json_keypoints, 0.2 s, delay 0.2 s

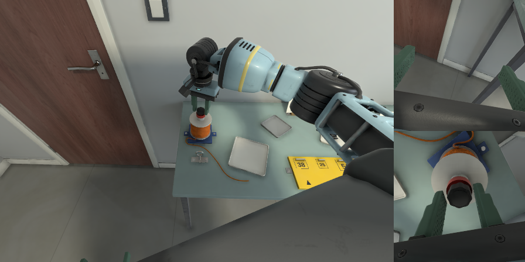R 615 -203 880, 0 1 -100, 70 72 0, 37. L 289 198 736, 92 -24 -29, -23 -97 9, 110. Base. Head -20 50. Camera 178 -27 1325, 60 -22 -77, -35 -94 0
{"right": {"points": [615.3, -203.5, 1000.2, 595.7, -223.0, 880.1, 635.1, -182.5, 880.3]}, "left": {"points": [178.4, 227.1, 771.3, 274.5, 134.8, 741.8, 304.1, 260.8, 730.3]}, "base": [0.0, 0.0, 0.000], "head": [-0.352, 0.880]}

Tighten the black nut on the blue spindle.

{"right": {"points": [616.8, -202.8, 1000.6, 618.2, -230.2, 880.4, 614.2, -173.7, 880.9]}, "left": {"points": [178.4, 227.2, 771.2, 274.5, 134.9, 741.8, 304.1, 260.9, 730.2]}}
